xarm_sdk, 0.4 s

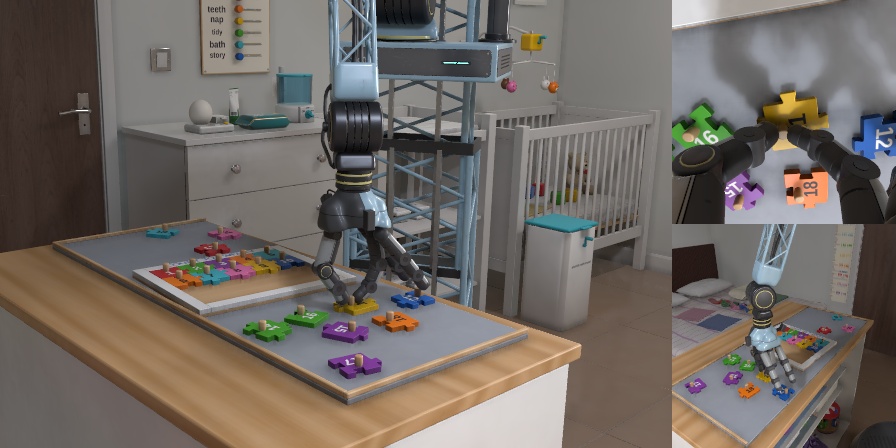R 699 78 42, 0 0 -100, -68 73 0, 7, tips 0 -17 175, 30 120 161, 0 13 178, -30 121 160. Base. Camera 1973 451 480, -93 -29 -24, -30 95 1
arm.set_servo_cartesian([699.2, 78.1, 42.0, -179.9, 0.1, -136.8])
arm.set_gripper_position(37)
arm.move_thumb(0.0, -17.3, 175.3)
arm.move_index(30.3, 119.9, 161.3)
arm.move_middle(0.0, 12.7, 177.6)
arm.move_ring(-30.3, 120.9, 160.4)
base.move(0.0, 0.0, 0.0)

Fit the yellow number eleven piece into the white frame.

arm.set_servo_cartesian([699.6, 57.0, 84.3, -179.9, 0.1, -143.6])
arm.set_gripper_position(0)
arm.move_thumb(0.0, -10.7, 173.0)
arm.move_index(30.3, 109.3, 170.0)
arm.move_middle(0.0, 1.0, 173.3)
arm.move_ring(-30.3, 108.5, 169.8)
base.move(0.1, 0.0, 0.0)
